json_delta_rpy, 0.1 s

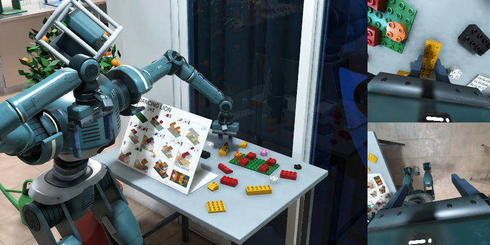R 279 -198 436, 0 0 -100, 1 -100 0, 110. L 201 668 22, 0 0 -100, -98 -22 0, 30. Base. Camera 1107 -982 988, -52 75 -41, 83 55 -3

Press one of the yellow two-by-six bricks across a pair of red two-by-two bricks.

{"left": {"position": {"x": 7.6, "y": -1.2, "z": 11.0}, "rotation": {"roll": 0.0, "pitch": 0.1, "yaw": -0.5}, "grip": 0.00}}
